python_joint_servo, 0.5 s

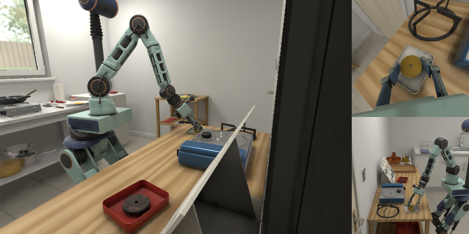R joints -32 32 -11 133 -32 -28 -159, 494 238 30, 51 39 -77, 61 -79 0, 69. Torso joints 328. Base. Camera 753 -789 354, -35 91 -24, 93 36 -2
arm.servo_j([-0.563, 0.560, -0.201, 2.314, -0.564, -0.484, -2.769])
arm.gripper.move(0.069)
torso.move(0.328)
base.move(0.000, 0.000, 0.000)

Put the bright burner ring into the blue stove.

arm.servo_j([-0.593, 0.472, -0.235, 2.320, -0.678, -0.418, -2.652])
arm.gripper.move(0.060)
